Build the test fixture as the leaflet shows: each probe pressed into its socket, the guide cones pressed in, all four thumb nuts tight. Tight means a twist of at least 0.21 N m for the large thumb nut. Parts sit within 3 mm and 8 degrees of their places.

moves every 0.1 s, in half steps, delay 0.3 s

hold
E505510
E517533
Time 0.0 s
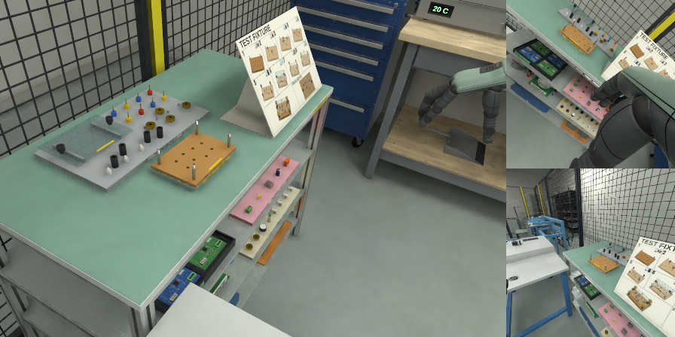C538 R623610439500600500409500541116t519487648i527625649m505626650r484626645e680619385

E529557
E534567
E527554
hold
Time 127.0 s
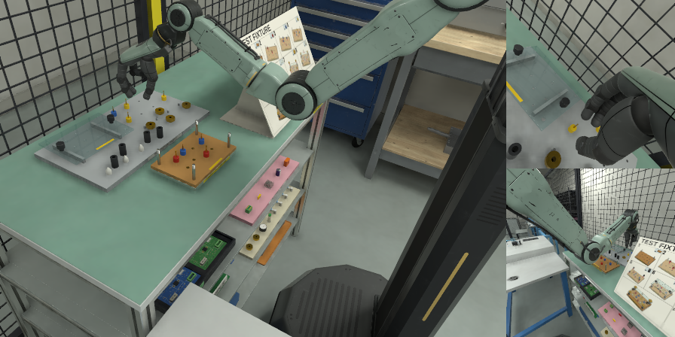C538 R429636501496600500402496520026t519534649i530578650m508579650r487549579e538611466

R447530524
R458544518502498502500
R475544511
R492536503
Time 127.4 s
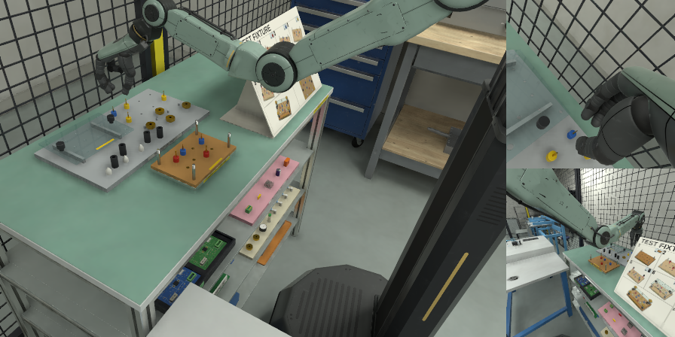C538 R413639508495600501401495516026t519534649i530578650m508579650r487549579e525597473

R502524500
hold
R500500500500500502500
R500502500
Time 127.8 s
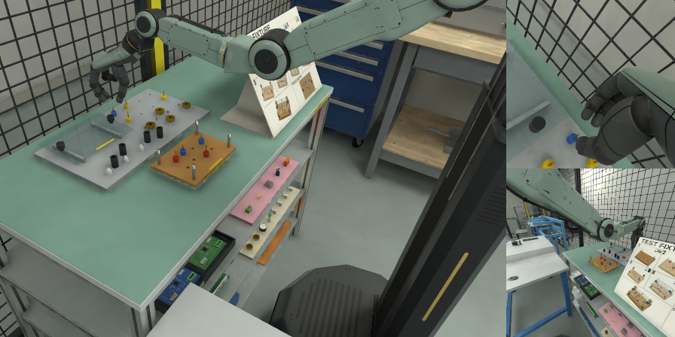C538 R408648510496600501401495515026t519534649i530578650m508579650r487549579e520591475

R500504500
R500516500
R500528500500500502500
R500536502
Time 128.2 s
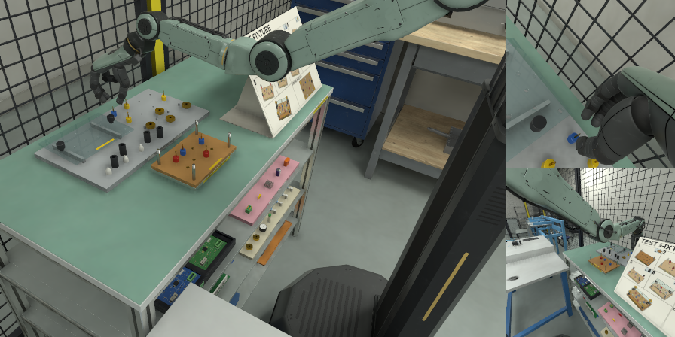C538 R408648510495600501401494515026t519534649i530578650m508579650r487549579e521591474

R500540502
R500532500
R500522500
R500512500
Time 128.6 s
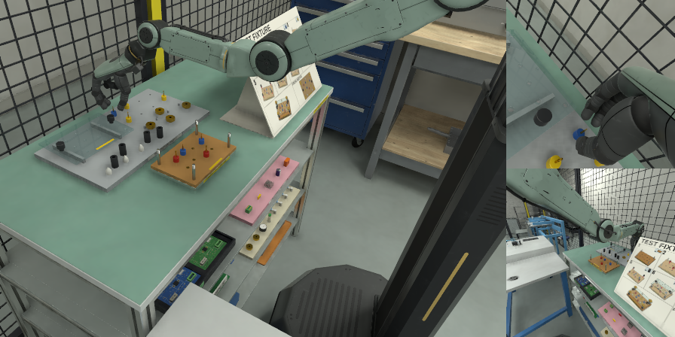C538 R408655510494600501401494515026t519534649i530578650m508579650r487549579e521591475

hold
hold
Rt500502500i500498500m500497500
Rt500504500i500496500m500495500
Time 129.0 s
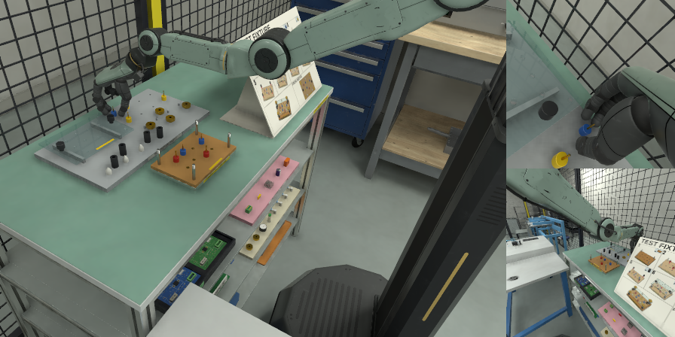C538 R408658510494600501401494515026t519534648i530578650m508579650r487549579e520590475

Rm500495500
Rt500504500i500496500m500495500
Rt500504500i500496500m500495500
Rt500504500i500496500m500495500
Rt500504500i500496500m500495500
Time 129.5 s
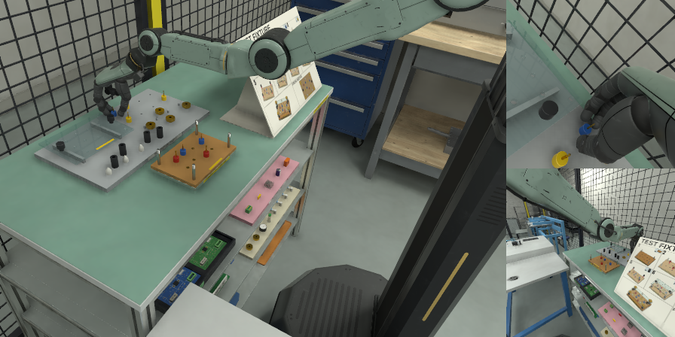C538 R408658510494600501401494515019t519537649i530575650m508574650r487549579e520590475

Rt500505500i500496500m500494500
Rt500502500i500495500m500494500
Rt500503499i500499500m500498499
Rt501509497i499497498m500497497r500500498
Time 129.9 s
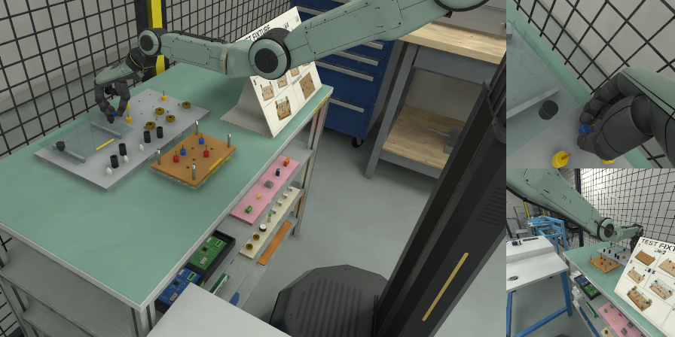C538 R408658510494600501401494515011t519540649i531571650m508568650r487549579e520590475

Rt501515495i499495497m499495496r500500496
Rt501516495i499494498m499494497
Ri499493498m499493497r500500497
Rr500500497
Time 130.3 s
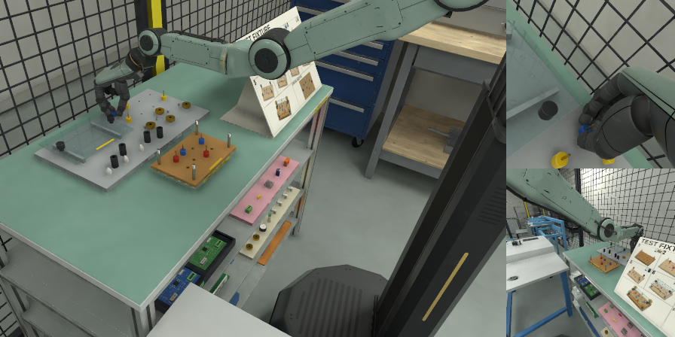C538 R408659510494600501401494515008t520541649i531569650m508566650r487549579e520590475

Rr500500497
Rr500501497
R500496500i498492497m500495498r500501497
R498482500
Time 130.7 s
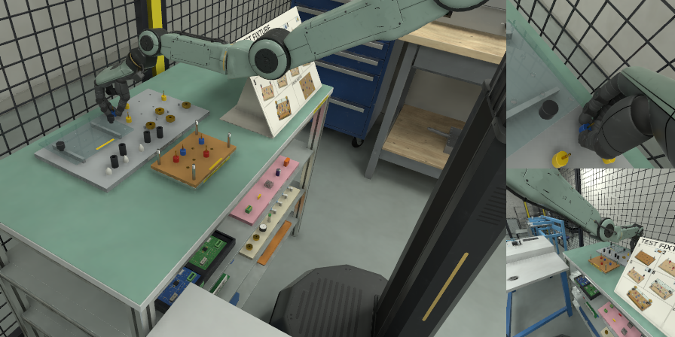C538 R408659510494600501401494515005t519543648i531569650m508565649r487549574e520590475

R498466500t502513496m500496498r500501497
R502448498498498500500
R512446490498494500500
R531458478500484500500r500501498
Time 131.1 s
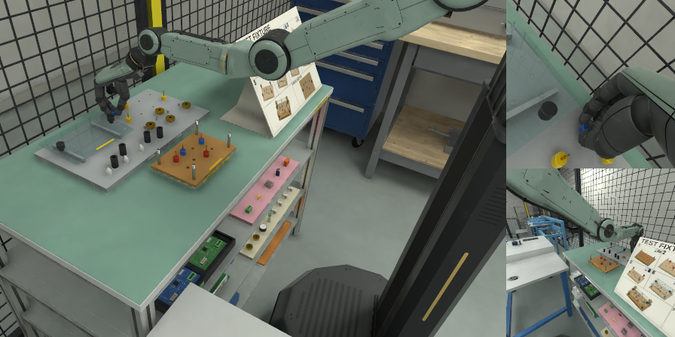C538 R408657510494600501401494515004t519543648i531569650m508564649r487550571e520591475

R547470467500476498500
R557480457500472498500
R563490452500468498500
R566498449498464498500
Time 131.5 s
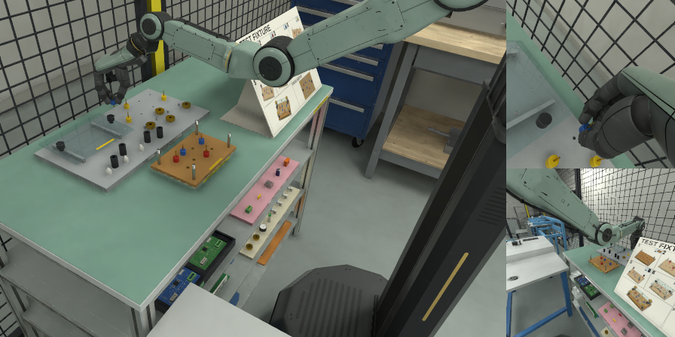C538 R411646508493600501401493509004t520543648i531569650m508564649r487551568e524596474

R566500449498464498500
R568500451498464498500
R568500451498464498500
R566500449497466496500
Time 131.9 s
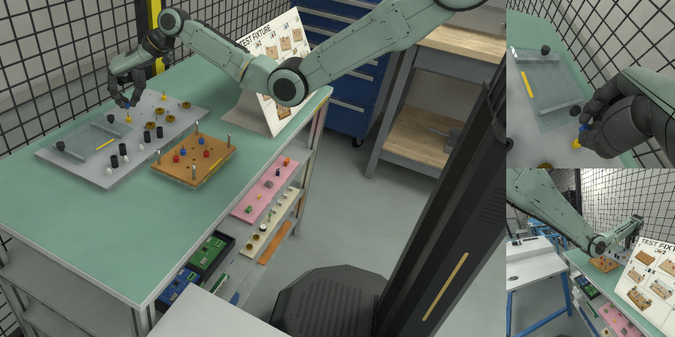C538 R425643498493600500401493485004t520543648i531569650m508564649r487551567e534607471

R566500449497466496500
R566500449500464498500
R568502449500464498500
R568500449497464496500
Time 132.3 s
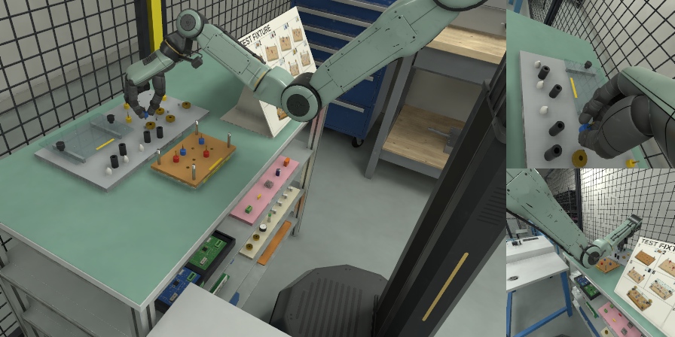C538 R440643486493600498409493460004t520543648i531569650m508564649r487551567e542614468

R566500449497464496500t501513496i498491497m500497499
R564500450498464498500
R564502450498466498500
R561504454500468498500
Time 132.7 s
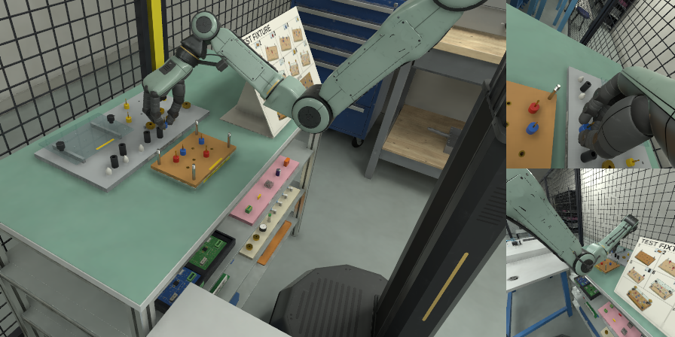C538 R455643475494600497423493437004t520543648i531569650m508564649r487551567e550619464

R552506462500472498500
R536512473497480496500
R520518484497488496500
R509514492
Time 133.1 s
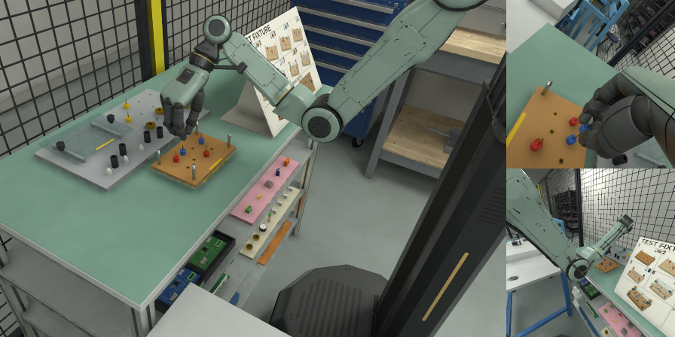C538 R469643465495600496441494420004t519544648i531569650m508564649r487551567e556623460

hold
hold
hold
R498518502496500501500
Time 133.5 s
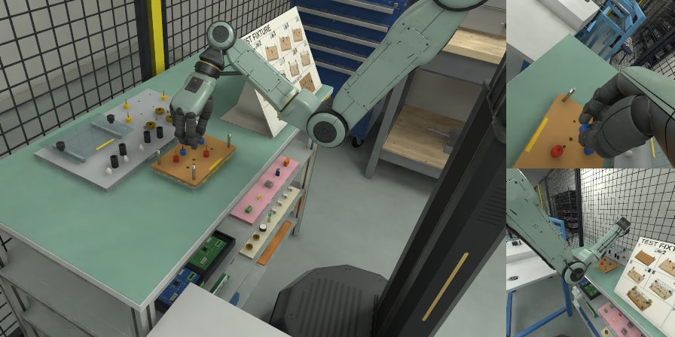C538 R474646461497600494449494414004t519544648i531569650m508564649r487551567e558625459

R498534502492500501500
R500538502494500503500
R500532502496500503500
R500522500i498490496
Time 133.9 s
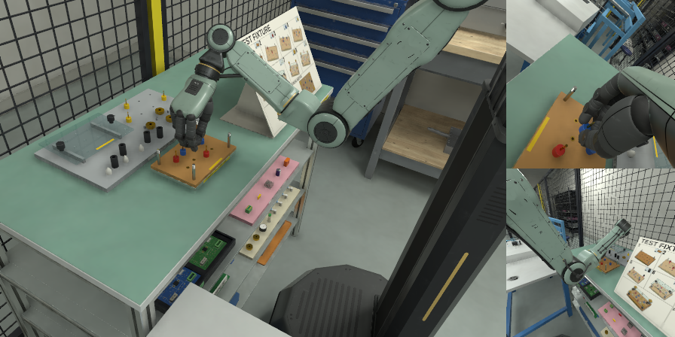C538 R474649461497600492450492414004t519544648i531569650m508564649r487551567e559625459

R500512500
R500510500
R502512500
hold
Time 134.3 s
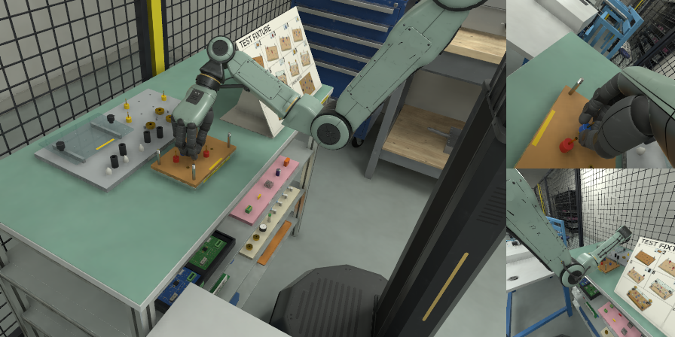C538 R474655461495599490450489414004t519544648i531569650m508564649r487551567e561626458

hold
R500508498
hold
Rt503516495i497489496m500496498
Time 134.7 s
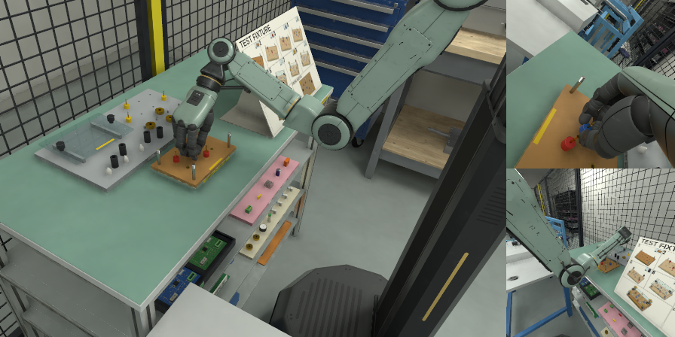C538 R474655461495599490450489414004t519544648i531569649m508564649r487551567e561626458

R502512500t503521492i497487495m500494497
R502518500i497486495
R504522497t503521492
R504524497
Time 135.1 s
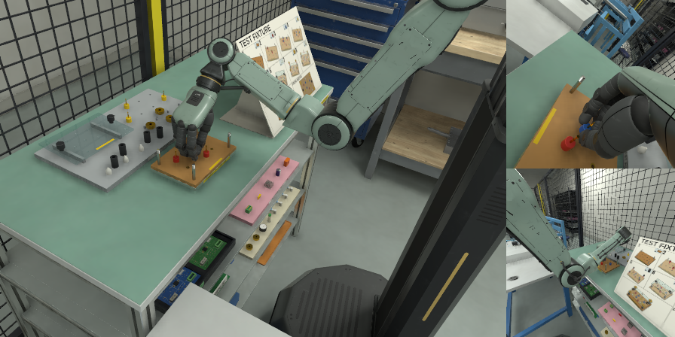C538 R474656461495599490450489414004t519544648i531569649m508564649r487551567e561626458

R504520497t503521492i498489496m499491495
hold
hold
hold
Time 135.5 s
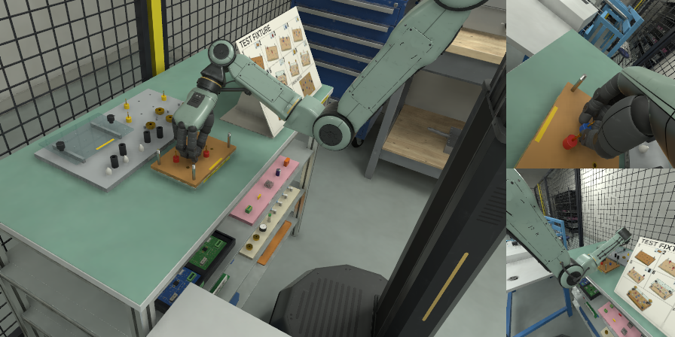C538 R474657461494599490450488414003t519545647i531570650m508565649r487551567e562626458

R502510498
R500504500t502515495i498491497m500493497
R500502500t501505498i499497499m500498499
Rt500499500i500501500m500501500
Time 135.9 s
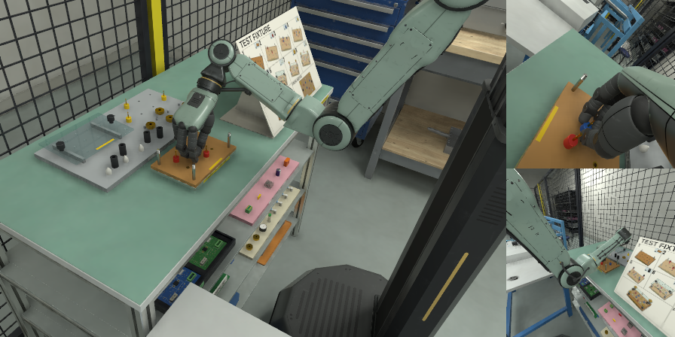C538 R475657461495599490450489414002t519546647i532570650m507564648r487551567e562626458

hold
Rt500499500m500501500
Ri500501500m500501500
Rt500497500i500503500m500503500
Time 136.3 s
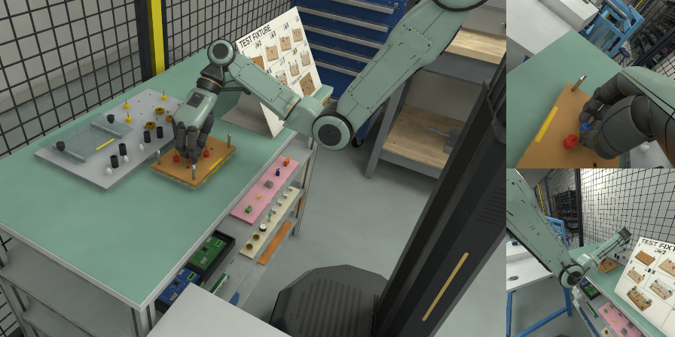C538 R474657461495599490450489414005t519545647i532572650m507565649r487551567e562626458

Rt500491500i499506499m500511500r500499504
Rt500487501i499508499m501515500r500498506
Rt500485502i499504500m501513501r500499506
Rt500487502m501504501r500499507
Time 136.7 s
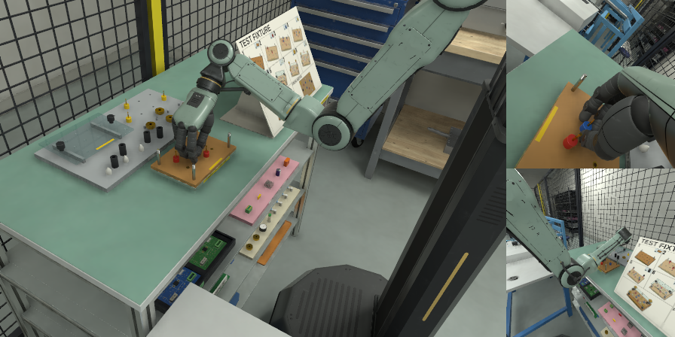C538 R474657461495599490449489414008t519544647i532574650m507567648r487551567e562626458

Rt500488502i500498500m500499501r500499506
R500504502t500490502i500499500r500499505
Rt500490502
Rt500491502
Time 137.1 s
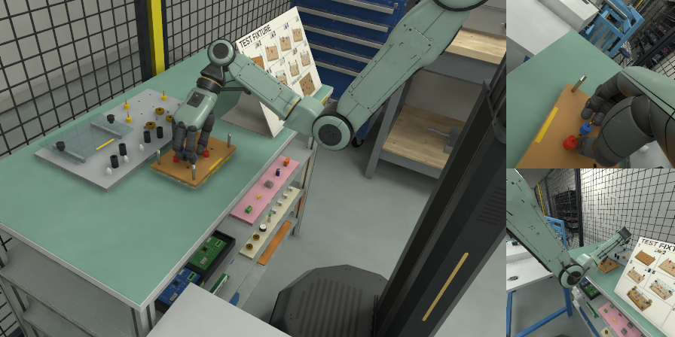C538 R475656461495599490450489414027t519534647i531580650m508581649r487549576e562626458

R502502502t500491502
R502484502
R499462504
R486442513500508500500t501498501
R472438523500518500500t500507500
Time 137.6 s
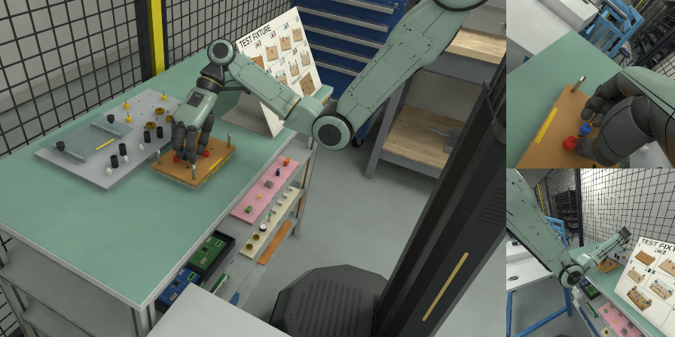C538 R475656461496599490450489414031t519530649i531579650m508579650r487549579e562626458

R453462535500526500500t500509499
R439488546502532498500
R436500550502534498500t500504499
R438502550502536500500
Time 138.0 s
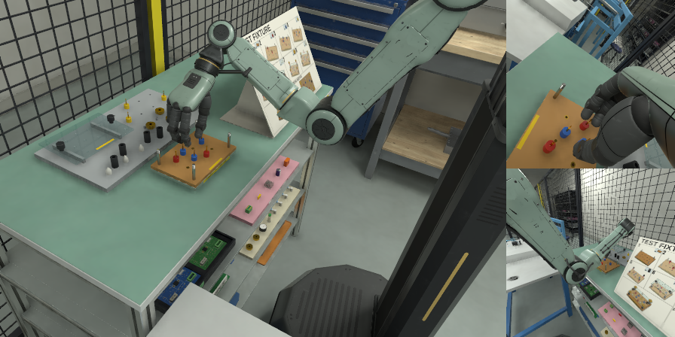C538 R470644465494599490442489419032t520528650i531579650m508579650r487549579e558624461

R438502550502538500500
R436502550502538500500
R436502550504536501500
R436502550504536501500
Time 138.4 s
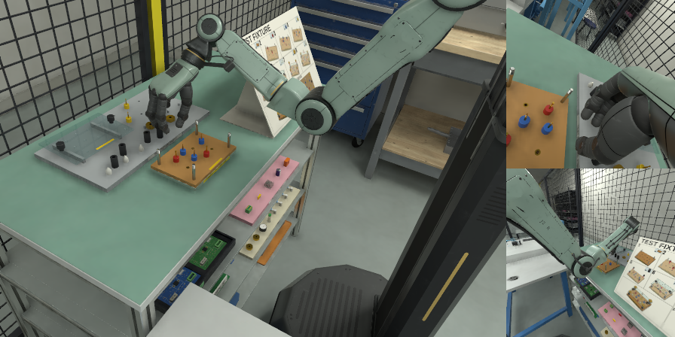C538 R456644476495600492422491438027t520533649i531579650m508579650r487549579e551620465

R438502550502536502500
R438500550502536502500
R436500550504536499500
R436502548504536499500
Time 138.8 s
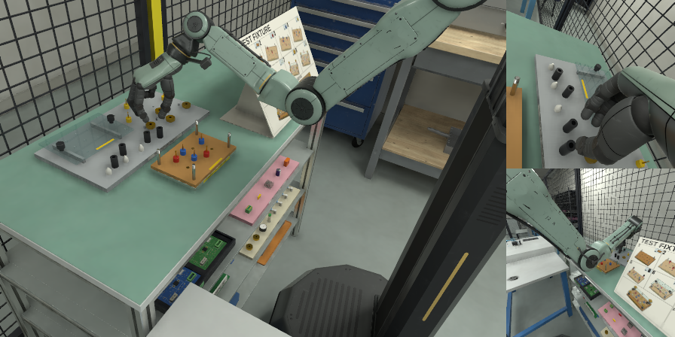C538 R442644487494600495408493461027t520534649i531579650m508579650r487549579e545615468

R441504543504534501500
R450506537504530501500
R468514526502520502500
R484520513502510502500
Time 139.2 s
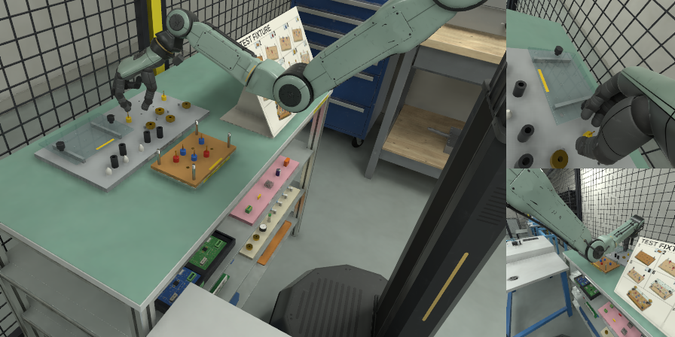C538 R428645498495600498401494488027t520534649i531579650m508579650r487549579e536609471

R493516505
hold
hold
hold
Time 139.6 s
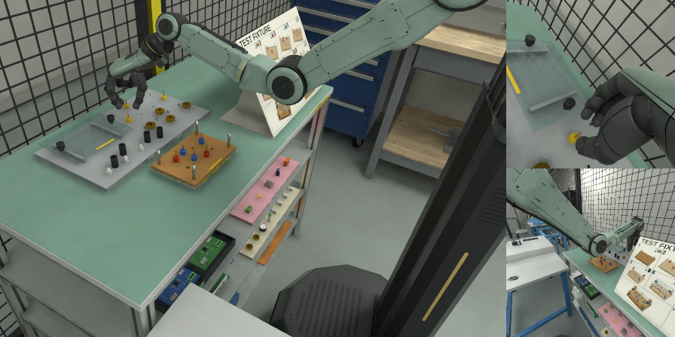C538 R421648503495600499400495500027t520534649i531579650m508579650r487549579e532604472

R500516500
R500532502
R500538502500502502500
R500536500
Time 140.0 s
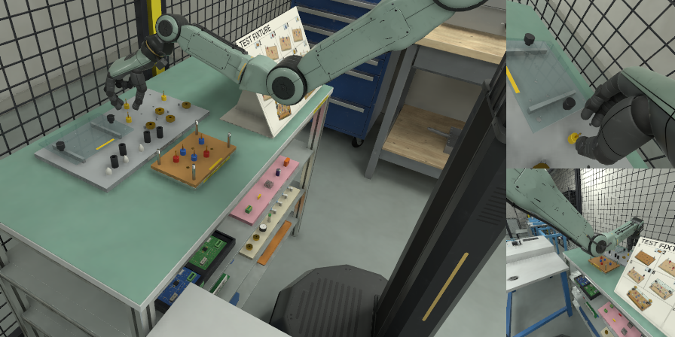C538 R421648503494600500400494500027t520534649i531579650m508579650r487549579e532605471

R500532498
R500522500
R500512500
hold
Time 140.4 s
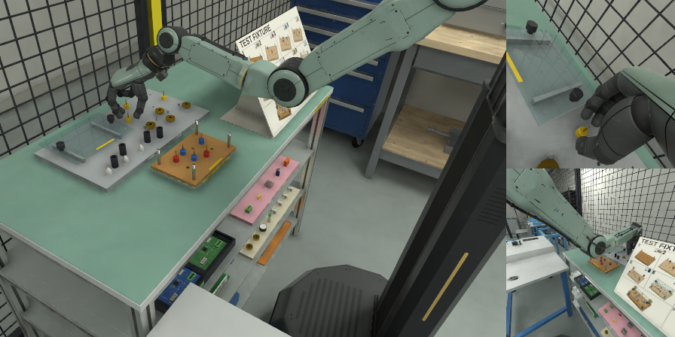C538 R421656503493600500400493501027t520534649i531579650m508579650r487549579e533606471

hold
Rt500503500i500496500m500497500
Rt500504500i500495500m500495500
Rt500505500i500495500
Rt500505500i500495500m500495500
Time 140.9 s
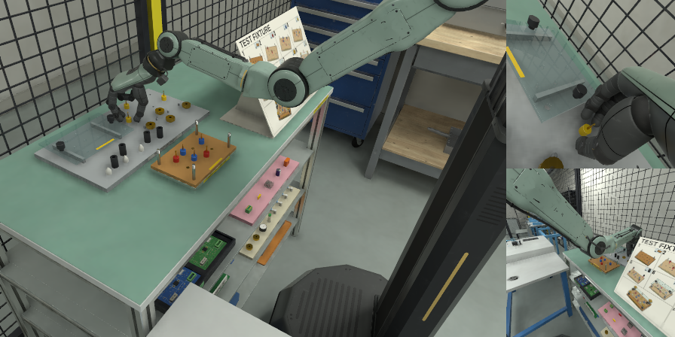C538 R421658503493600500400493501027t520534649i531579650m508579650r487549579e533606471

Rt500505500i500495500m500495500
Rt500505500i500495500m500495500
Rt500505500i500494500m500495500
Rt500503500i500494500m500495500
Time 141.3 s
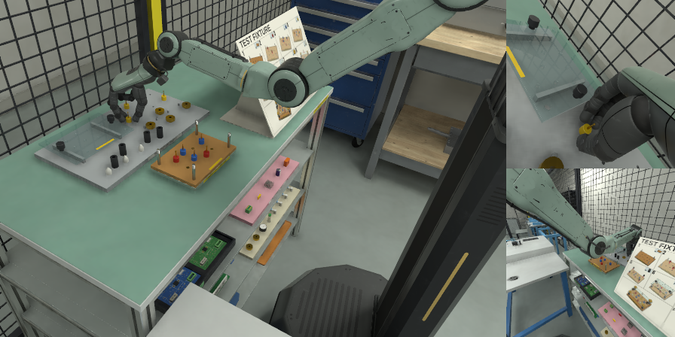C538 R421658503493600500400493501016t520538649i531573650m508574650r487549579e533606471

Rt500502499i499498499m500499499
R500502500t500508497i499497498m500498498r500500499
Rt501514495i498495497m500496497r500500496
Rt502517494i498493497m500494497
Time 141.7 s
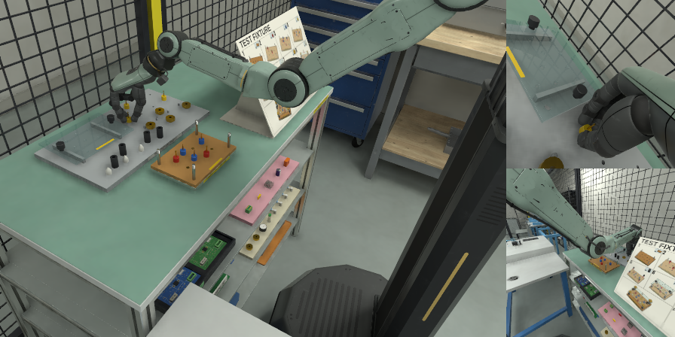C538 R421658503493600500400493501008t520541649i532568651m508568650r487549579e533606471

Rt502515495r500500496
Rm499493497r500500497
Ri499492497r500500497
Rr500501497
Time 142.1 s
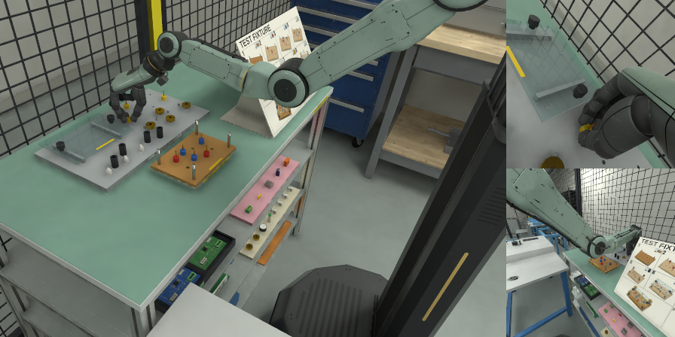C538 R421659503493600500400493501006t520543648i531568650m508568649r487549576e533606471

hold
R500492500t501514496r500501497
R500478500
R506466497m500495498r500501497
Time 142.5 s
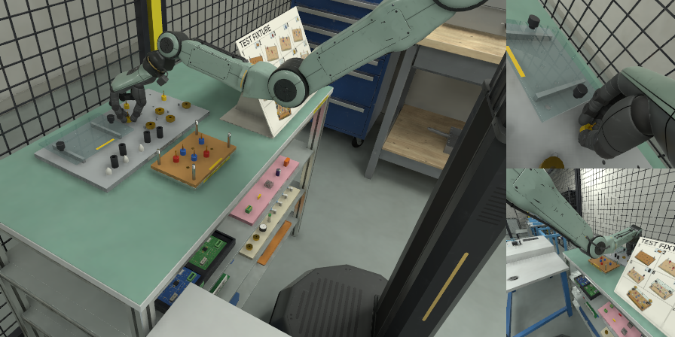C538 R421659503493600500400493501005t520544648i531568650m507568649r487549572e533606471

R516456489500502500500
R535460478500506498500
R553472468500510498500
R568482459500512498500
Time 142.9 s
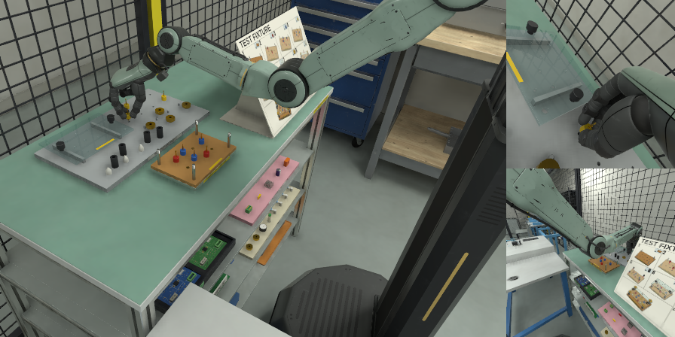C538 R421654503493600500400493501005t520544648i531568650m507567649r487550569e533606471

R577486454500514500500
R584490448500514498500
R588492446500514498500
R588490448500516498500
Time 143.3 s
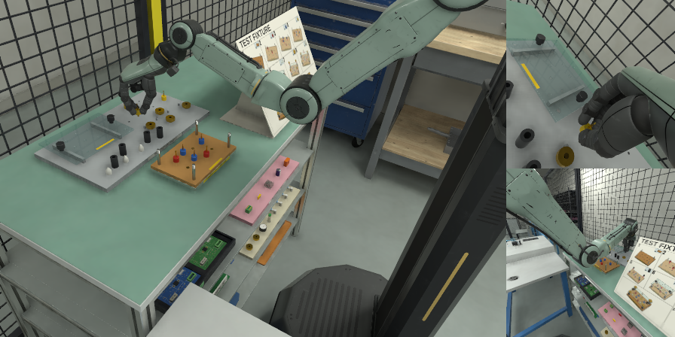C538 R432647497493600501401493508005t520544648i531568650m507568649r487551568e542615465

R588492448497516496500
R586492448499514496500
R579496451500514498500
R568500459500512498500
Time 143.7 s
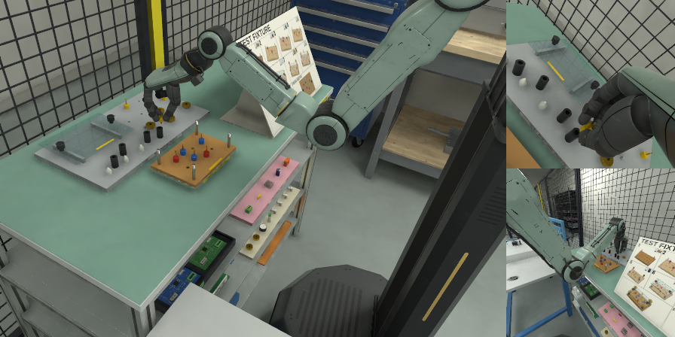C538 R452645485492600502402492520005t520544648i531568650m507568649r487551568e559626455

R546508471500508498500
R523514484
R509512494
R504506499
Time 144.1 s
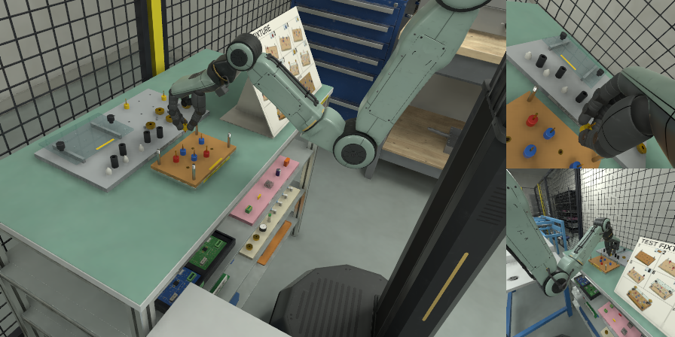C538 R469643475493600503405492530005t520544648i531568650m507568649r487551568e575631447

R500500500500500498500
hold
R500500500
hold
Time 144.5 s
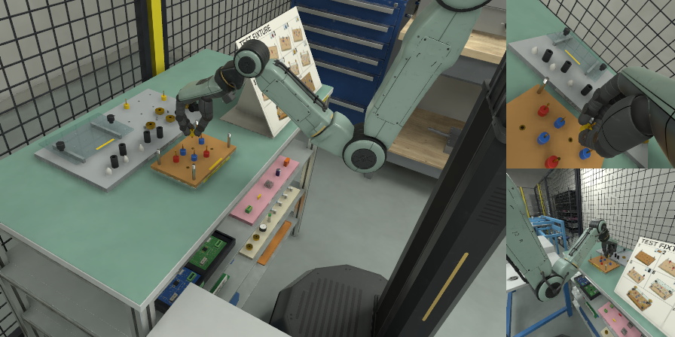C538 R472646472493600503405493531005t520544648i531568650m507568649r487551568e579632445

hold
R500518500
R502536500
R502540498
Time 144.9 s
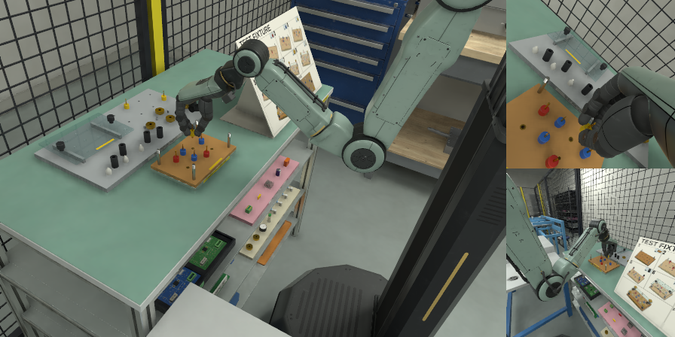C538 R472646472494600503405494531005t520544648i531568650m507568649r487551568e578632446

R502532500500500502500
R502522500
R500514500
R500512500
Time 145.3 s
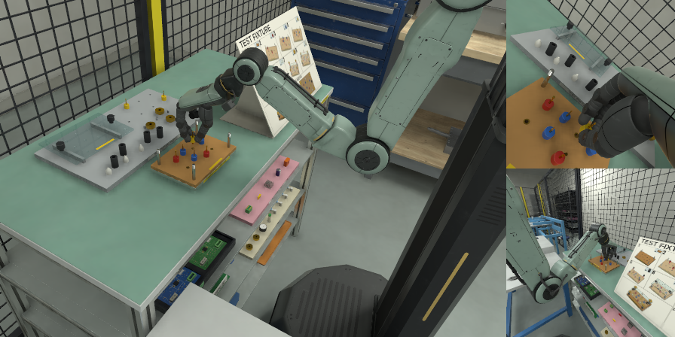C538 R473652472494600503405494531005t520544648i531568650m507568649r487551568e581632445

R502512500
R502510500
hold
hold
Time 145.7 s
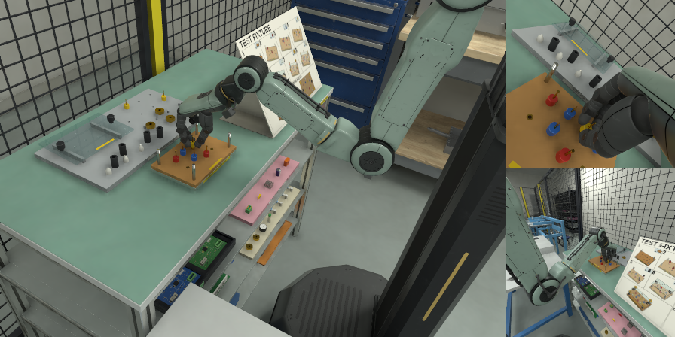C538 R473655472493600503405493531005t519544648i531568650m507567649r487551568e583633444

R502514500t502520493i497488496m500492496r500501500
R502520500t503521492m500491496
R504524499t503522492i497487495
R504526499m500491496
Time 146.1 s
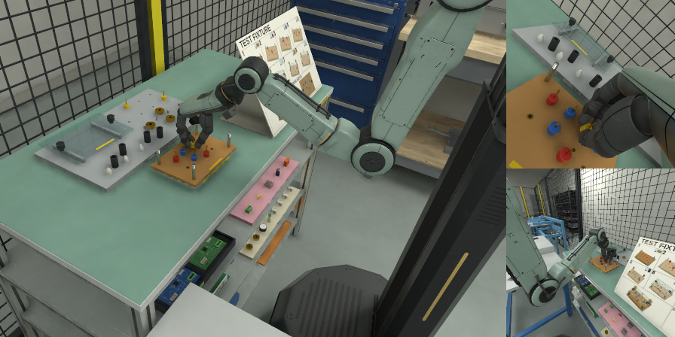C538 R473655472493600503405492531004t519544648i531568650m507567649r487551568e584633444

R504524499
Ri497488496
hold
hold
